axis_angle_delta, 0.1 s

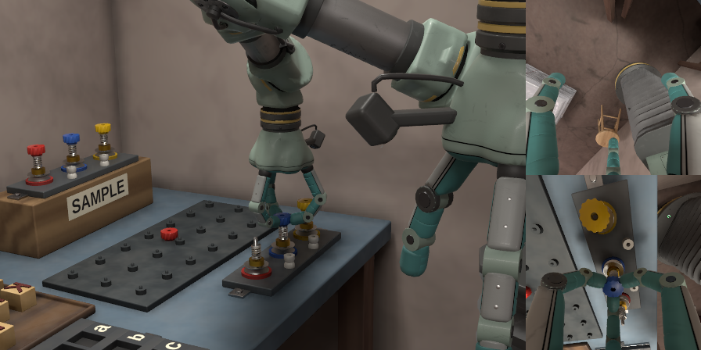R 140 -554 60, 1 0 -100, 26 97 0, 21, tips 0 -19 131, 16 9 131, -16 9 131. L 444 86 258, 0 0 -100, 0 -100 0, 142, tips 0 82 147, 71 -41 147, -71 -41 147. Base. Camera 826 362 468, -56 -78 -28, -81 59 -2

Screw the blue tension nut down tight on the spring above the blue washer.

right position: 0.0 0.0 0.1; rotation: 0.00 0.00 -1.00 36.0; gripper: 0.6; thumb: 0.0 1.1 -0.7; index: -1.6 -0.8 -1.1; middle: 1.4 -0.8 -1.1
left position: 0.0 0.0 0.0; rotation: -0.99 0.14 -0.05 0.1
base: 0.0 0.0 0.0
